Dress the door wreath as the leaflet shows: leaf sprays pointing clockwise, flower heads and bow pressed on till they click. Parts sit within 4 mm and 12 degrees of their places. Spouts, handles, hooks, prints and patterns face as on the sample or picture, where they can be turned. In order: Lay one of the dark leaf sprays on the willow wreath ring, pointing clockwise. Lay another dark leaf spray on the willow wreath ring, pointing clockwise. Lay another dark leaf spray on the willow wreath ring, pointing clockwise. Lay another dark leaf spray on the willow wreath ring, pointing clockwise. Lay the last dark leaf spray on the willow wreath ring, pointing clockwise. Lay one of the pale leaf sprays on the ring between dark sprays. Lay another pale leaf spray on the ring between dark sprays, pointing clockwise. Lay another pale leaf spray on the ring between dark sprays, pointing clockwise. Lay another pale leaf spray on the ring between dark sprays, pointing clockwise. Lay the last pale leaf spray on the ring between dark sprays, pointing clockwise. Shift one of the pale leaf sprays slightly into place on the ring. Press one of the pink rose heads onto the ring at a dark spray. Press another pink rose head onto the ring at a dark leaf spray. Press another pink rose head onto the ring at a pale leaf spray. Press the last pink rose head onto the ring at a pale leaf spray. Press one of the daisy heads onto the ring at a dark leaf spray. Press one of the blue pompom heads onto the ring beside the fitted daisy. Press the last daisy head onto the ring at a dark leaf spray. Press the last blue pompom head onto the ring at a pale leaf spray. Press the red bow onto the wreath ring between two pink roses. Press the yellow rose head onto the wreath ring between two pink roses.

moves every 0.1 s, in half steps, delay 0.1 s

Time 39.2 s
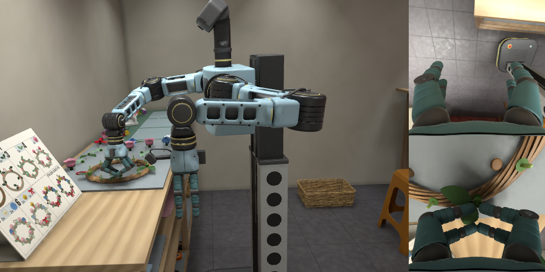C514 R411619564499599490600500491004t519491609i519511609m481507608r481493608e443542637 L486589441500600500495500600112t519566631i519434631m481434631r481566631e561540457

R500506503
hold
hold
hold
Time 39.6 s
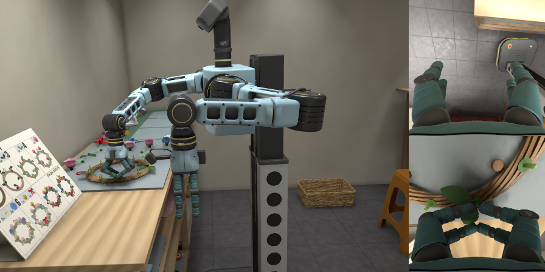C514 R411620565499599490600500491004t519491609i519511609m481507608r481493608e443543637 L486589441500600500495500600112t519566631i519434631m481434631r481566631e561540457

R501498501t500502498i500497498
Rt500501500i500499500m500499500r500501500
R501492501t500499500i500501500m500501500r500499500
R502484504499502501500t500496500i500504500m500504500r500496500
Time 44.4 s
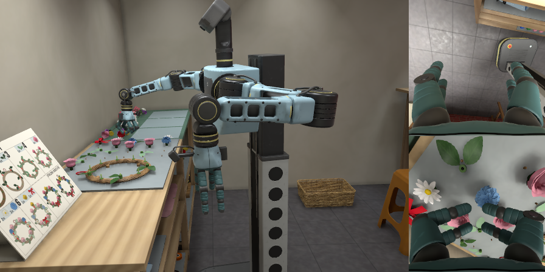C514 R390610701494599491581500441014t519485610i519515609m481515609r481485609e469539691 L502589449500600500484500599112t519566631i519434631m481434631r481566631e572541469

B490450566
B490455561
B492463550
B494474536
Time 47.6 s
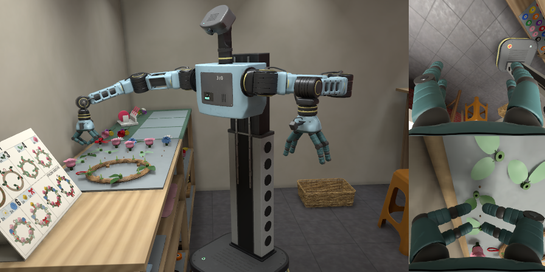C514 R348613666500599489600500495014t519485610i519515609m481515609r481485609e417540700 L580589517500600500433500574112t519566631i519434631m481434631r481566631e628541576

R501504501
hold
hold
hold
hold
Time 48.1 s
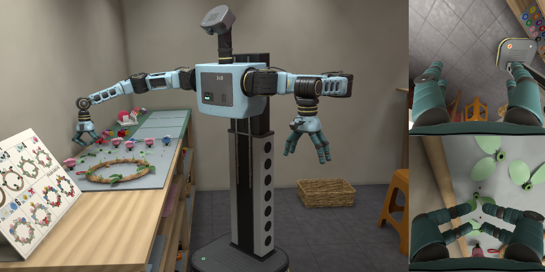C514 R348614666500599489600500495014t519485610i519515609m481515609r481485609e417540700 L580589517500600500433500574112t519566631i519434631m481434631r481566631e628541576

R503512494
R501524490501500501500
R501540487
R501546490
R501542496
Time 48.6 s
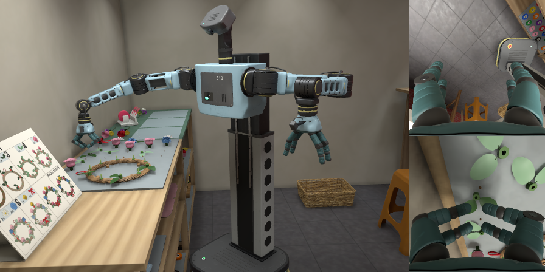C514 R348618665499599490600500495014t519485610i519515609m481515609r481485609e416541698 L580588517500600500433500574112t519566631i519434631m481434631r481566631e628541576

R501534499
R501524501
R500516500t500506500i500495500m500495500r500505500
R501510499
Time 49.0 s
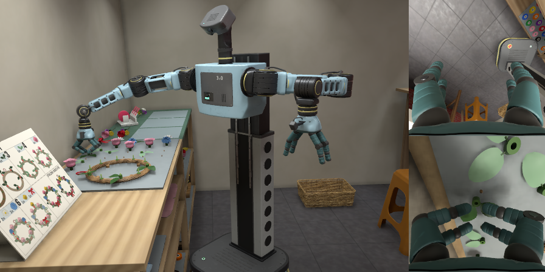C514 R348624664499599490600500495014t519485610i519515609m481515609r481485609e416544695 L580588517500600500433500574112t519566631i519434631m481434631r481566631e628541577

R501506501i500495500m500495500r500505500
R501502501t500506499i500495500m500495500r500505500
Rt500500499i500501500m500495500r500505500
Ri500501500m500495500r500505500
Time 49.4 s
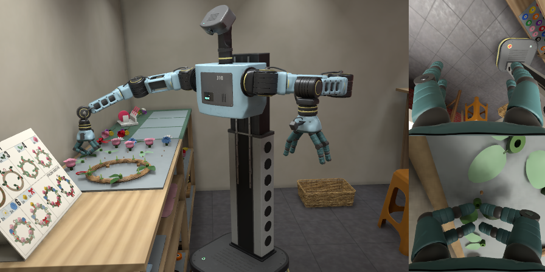C514 R348625664499599490600500495005t519490610i519511609m481510609r481490609e416545695 L580589517500600500433500574112t519566631i519434631m481434631r481566631e628541577

Rt500501499i500499499m500499499r500500499
Rt500503499i500496498m500498498r500502498
Rt500504499i500495498m500497497r500502497
Ri500495498m500497497
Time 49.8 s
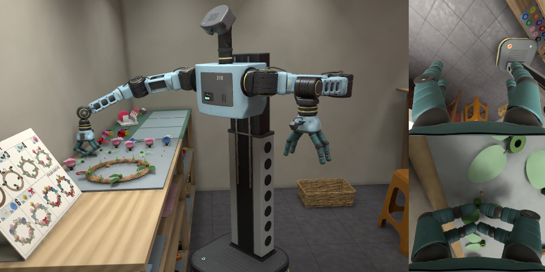C514 R348625664499599490600500495004t519491609i519511608m481507609r481493609e416545695 L580589517500600500433500574112t519566631i519434631m481434631r481566631e628541576

R501498501t500504498i500494497m500497497r500503498
R501494501m500497497r500504497
R501490501t500505497i500493496m500496497
R503474500500496500500
R508452494500490500500i500491495m500495497r500505497
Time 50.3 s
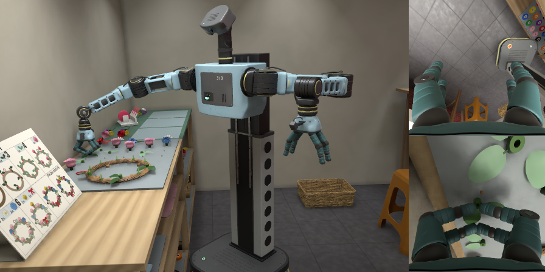C514 R348625664499599490600500495004t519492609i519511609m481506608r481494607e416544695 L580589517500600500433500574112t519566631i519434631m481434631r481566631e628541576

R519434482500476500500
R531422469500456500500
R543428452500432500500
R553446440500414500500
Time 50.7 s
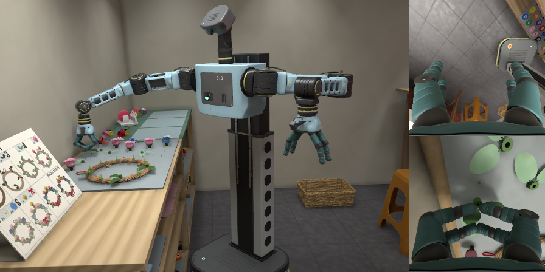C514 R350616662500599490600500506003t519492609i519511610m481506608r481494607e417541699 L580588517500600500433500574112t519566631i519434631m481434631r481566631e628541577

R561466431499400499500
R565482430499394499500
R566492433499392499500
R564496434500392500500i500491493e490492481
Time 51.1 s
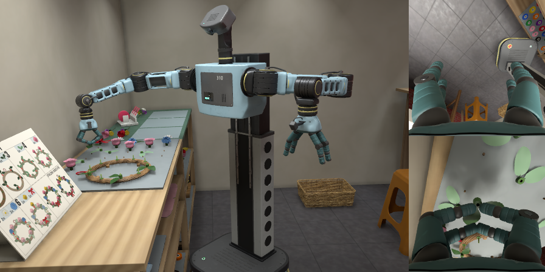C514 R359609651505600491583501555003t519492609i519511610m481506608r481494607e417539700 L580589517500600500433500574112t519566631i519434631m481434631r481566631e628541576

R563498436500392500500
R560498436500392500500
R556498437501392499500
R553498438501392499500
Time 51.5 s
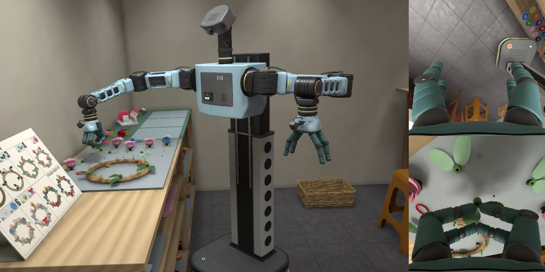C514 R369609640509600496536500593003t519492609i519511610m481506608r481494607e416538697 L580589517500600500433500574112t519566631i519434631m481434631r481566631e628541576

R549498439499394499500
R546498439499394499500
R542500444499402499500
R536500451500414500500
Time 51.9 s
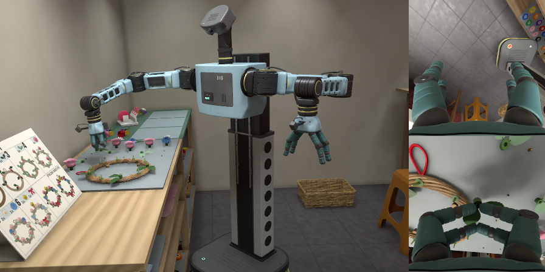C514 R378609630510600502476500597003t519492609i519511610m481506608r481494607e414538691 L580589517500600500433500574112t519566631i519434631m481434631r481566631e628541577

R526500462500434500500
R516500476500458500500
R508500488499478499500
R504500496499490499500
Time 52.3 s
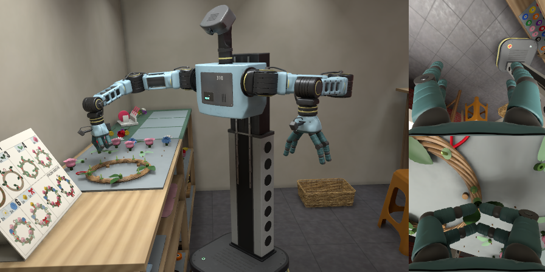C514 R382609623508599507438500578003t519492609i519511610m481506608r481494607e413538686 L580589517500600500433500574112t519566631i519434631m481434631r481566631e628541577

Ri500491492
R501500501
hold
hold
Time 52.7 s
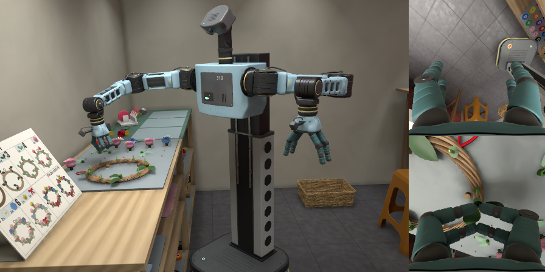C514 R383609622508599506435500576003t519492609i519511610m481506608r481494607e413538685 L580589517500600500433500574112t519566631i519434631m481434631r481566631e628541577

hold
hold
hold
hold
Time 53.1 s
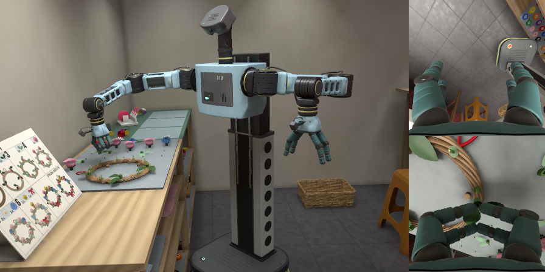C514 R383609623508599506435500576003t519492609i519511610m481506608r481494607e413538686 L580589517500600500433500574112t519566631i519434631m481434631r481566631e628541577

R500500503
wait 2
R500508500501510501500
R501516499501520501500e500498494
R503524497501522501500
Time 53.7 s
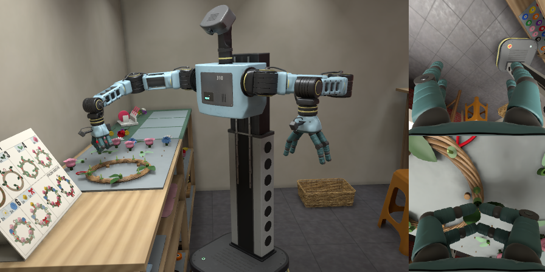C514 R382610623508599506437500578003t519491609i519511610m481506608r481494607e413539685 L580589517500600500433500574112t519566631i519434631m481434631r481566631e628541577

R503528497500518500500
R501526499
R501522501500506500500
R500518503
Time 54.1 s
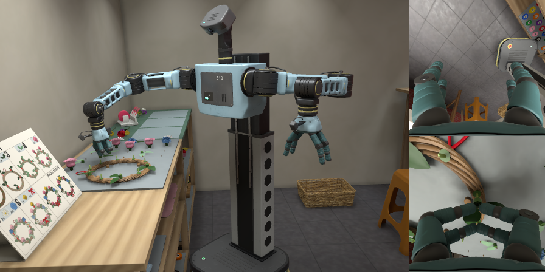C514 R383614622509599506445500584003t519491609i519511610m481506608r481494607e413539684 L580589517500600500433500574112t519566631i519434631m481434631r481566631e628540577

R501518501
R501520501
R501522501
R500520503
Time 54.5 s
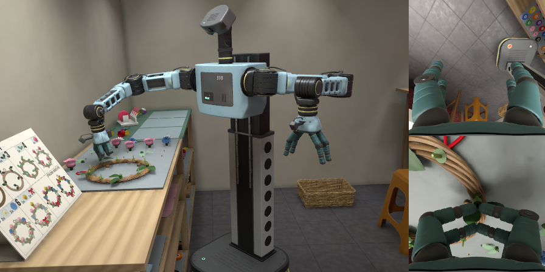C514 R383617622509599506446500584003t519491609i519511609m481506608r481494607e413540683 L580589517500600500433500574112t519566631i519434631m481434631r481566631e628540577

R499514501
R500510500
R501506501
hold
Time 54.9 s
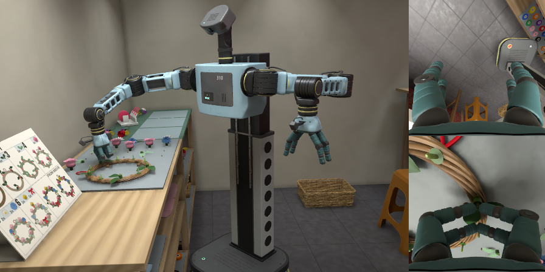C514 R383620622509599506446500584003t519491609i519511609m481506608r481494607e413542683 L580589517500600500433500574112t519566631i519434631m481434631r481566631e628540577

hold
hold
hold
Rt500504498i500493495m500497498r500503498
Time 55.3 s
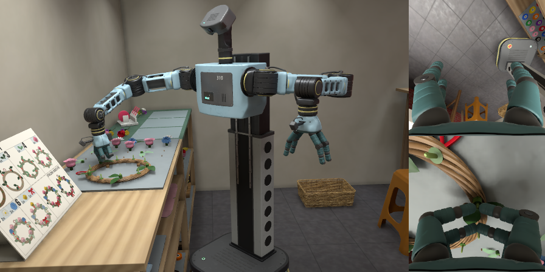C514 R383620622508599506446500584003t519491609i519511609m481506608r481494607e413542683 L580589517500600500433500574112t519566631i519434631m481434631r481566631e628540577

R501498501t500501499i500497498m500499499r500501499
R501492501t500499500i500501500m500501500r500499500
R502484504t500496500i500504500m500503500r500497500
R502464515t500494500i500506500m500505500r500495500
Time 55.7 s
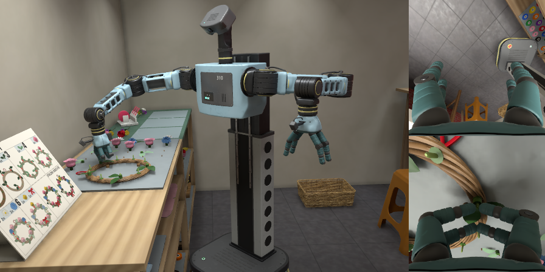C514 R383620622509599506446500584004t519491609i519511609m481507608r481493608e413542683 L580589517500600500433500574112t519566631i519434631m481434631r481566631e628540577

R505448534497498500500t500494500i500504500m500507500r500493500
R512444570497494500500m500506501r500494501
R519454608500492500500m500505501
R525470643500490500500
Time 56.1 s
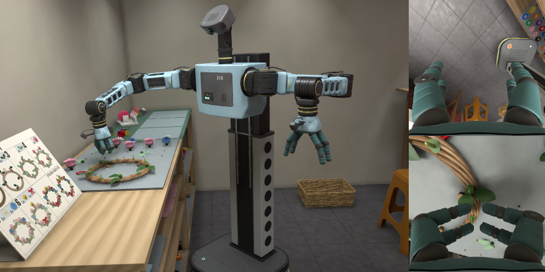C514 R384612628508600505444500583015t519485610i519515609m481513608r481487608e414539689 L580589517500600500433500574112t519566631i519434631m481434631r481566631e628540577

R529486666501488499500
R531494675501486499500
R531498681501486499500t500501500
R531500681501486499500
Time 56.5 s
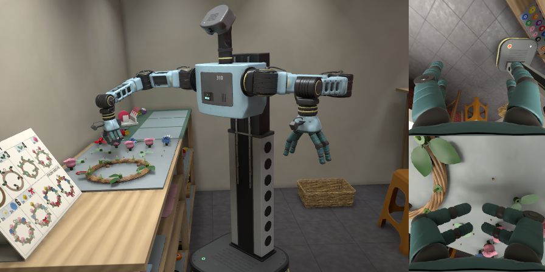C514 R388609654507600505439500579015t519484610i519515609m481515609r481486609e422538711 L580588517500600500433500574112t519566631i519434631m481434631r481566631e628540577

R533502682501486499500e612502608
R533504682501486499500e619506595
R533508682501486499500
R533514682501486499500
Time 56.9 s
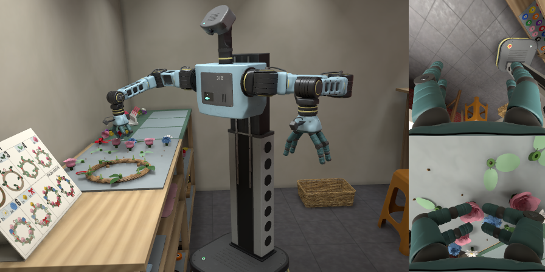C514 R392610684507600506433500574014t519485609i519515609m481515609r481486609e440538731 L580588517500600500433500574112t519566631i519434631m481434631r481566631e628541576

R531522678503486500500
R529524663503488500500e591496536
R525522637503490500500e572500524
R517516598
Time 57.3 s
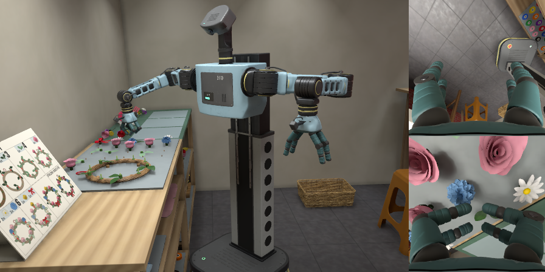C514 R397613712506600506428500569014t519485609i519515609m481515609r481486609e458537740 L581588517500600500433500574112t519566631i519434631m481434631r481566631e628541576

R510510560
R506506529503498500500
hold
hold
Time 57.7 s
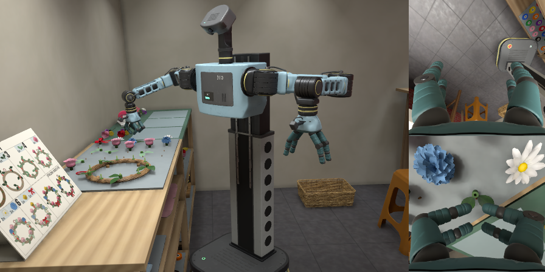C514 R399615722507600507426500567014t519485609i519515609m481515609r481486609e464537742 L581588517500600500433500574112t519566631i519434631m481434631r481566631e628540576

R500500500
hold
hold
hold
R500500500
hold
R500502497
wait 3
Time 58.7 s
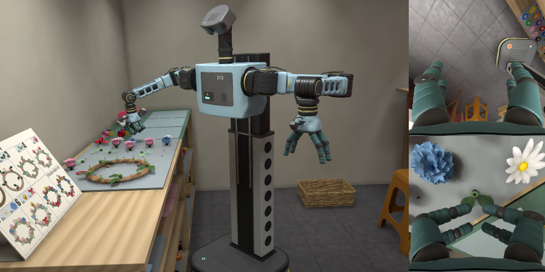C514 R399615722507599508426500567014t519485609i519515609m481515609r481486609e464537742 L581588517500600500433500574112t519566631i519434631m481434631r481566631e628540576

hold
R501512499499500499500
R504526498
R505538497
R504544498
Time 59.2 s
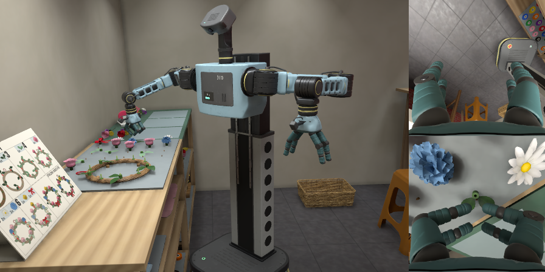C514 R399617722507599507426500567014t519485609i519515609m481515609r481486609e463537742 L581588517500600500433500574112t519566631i519434631m481434631r481566631e628540576

R503540497
R501534499
R501524499
R500518500t500505500i500495500m500495501r500504501
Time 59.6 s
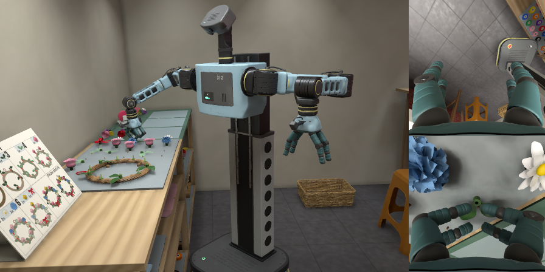C514 R400623721507599507426501567014t519485609i519515609m481515609r481486609e461538741 L580588517500600500433500574112t519566631i519434631m481434631r481566631e628540576

R500510500m500495501e500506500
R500506500t500505500i500495500m500495500r500505501e504508501
Rt500500499i500500499m500494500r500505500
Ri500501500m500494500r500505500
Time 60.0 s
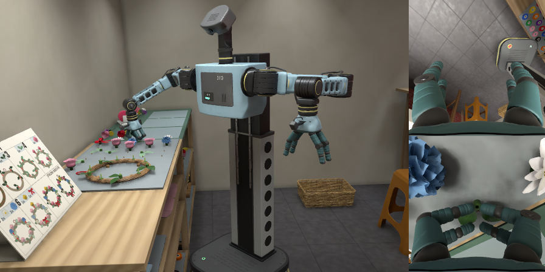C514 R400626721507600507426500567007t519489610i519512609m481511610r481489609e461538741 L581588517500600500433500574112t519566631i519434631m481434631r481566631e628541576

R500504500m500495500r500505500
Rt500502499i500498499m500499498r500501498
Rt500504499i500495498m500498497r500503497
hold
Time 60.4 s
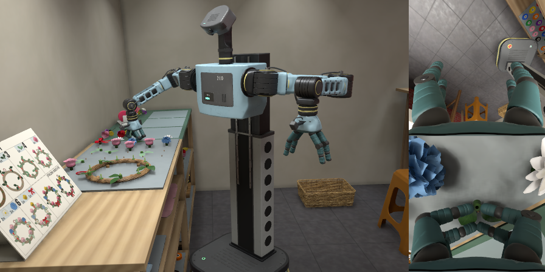C514 R400626721507600507426500567008t519489609i519513609m481507609r481493609e461539741 L581588517500600500433500574112t519566631i519434631m481434631r481566631e628541576

hold
R500500500r500502498
R500498500
R500494500
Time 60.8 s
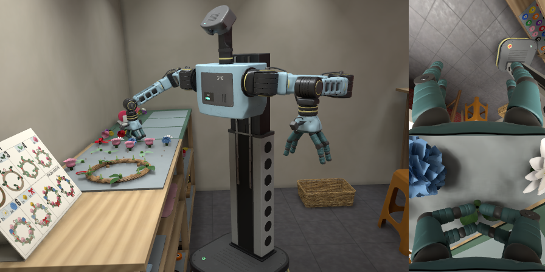C514 R400626721507600507426500567005t519490608i519511608m481506608r481494608e461539741 L581589517500600500433500574112t519566631i519434631m481434631r481566631e628541576

R501478496500502500500
R505454486500506500500t500503499i500495498m500497498r500503498
R511432461500516500500t500503498i500495497m500496497r500504498
R519418428500528500500t500504498i500494496m500495497r500505497e509492502
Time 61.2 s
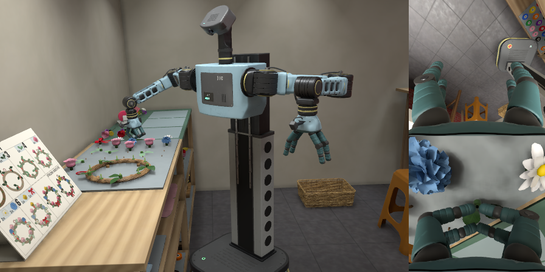C514 R400621720507600507427500569004t519491609i519511609m481506608r481494608e462538741 L580588517500600500433500574112t519566631i519434631m481434631r481566631e628541576

R524420392501542499500t500504497i500493496e491500498
R529432362501556499500t500505497i500493495m500494496r500506496e474506493
R533454339501564499500e450508484
R536474328500568500500e429508474
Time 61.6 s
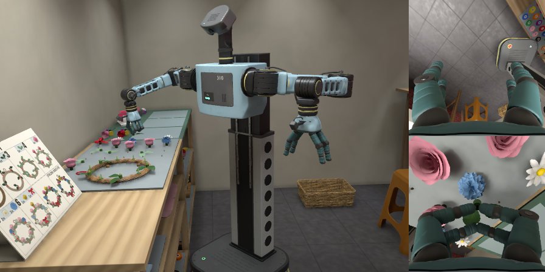C514 R404609703508600506446500584004t519491609i519511609m481506608r481494608e462537742 L581588517500600500433500574112t519566631i519434631m481434631r481566631e628541576

R537488324499570499500
R537496324499572499500
R535498322499572499500
R535502322499572499500
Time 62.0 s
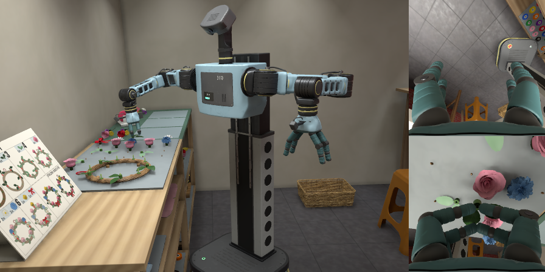C514 R410607675510600503482499598004t519491609i519511609m481506608r481494608e449538736 L580588517500600500433500574112t519566631i519434631m481434631r481566631e628541576

R535504322497572500500
R533508325497570500500
R530510337497566500500
R526510357497556500500
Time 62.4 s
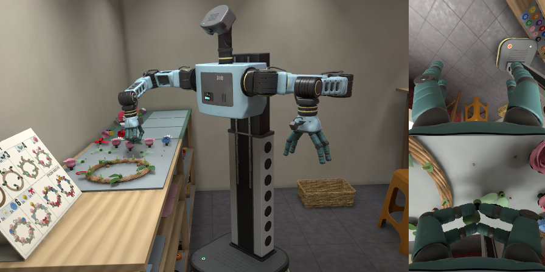C514 R415608646510600499521499598004t519491609i519511609m481506608r481494608e430538722 L580588517500600500433500574112t519566631i519434631m481434631r481566631e628541576

R519508391497544500500e444496412
R513506428497528500500
R508504464497516500500
R505502486
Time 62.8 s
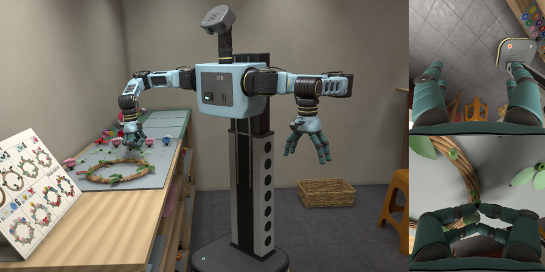C514 R418609629509600496543499590004t519491609i519511609m481506608r481494608e419537706 L580589517500600500433500574112t519566631i519434631m481434631r481566631e628540576

hold
R500500500
R500500500
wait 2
R501500501
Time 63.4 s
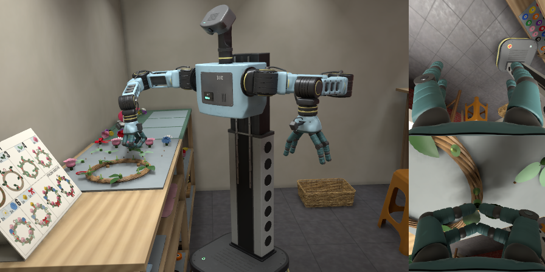C514 R418609627509599495545500589004t519491609i519511609m481506608r481494608e419537704 L580589517500600500433500574112t519566631i519434631m481434631r481566631e628540576

hold
hold
hold
hold
R502500504
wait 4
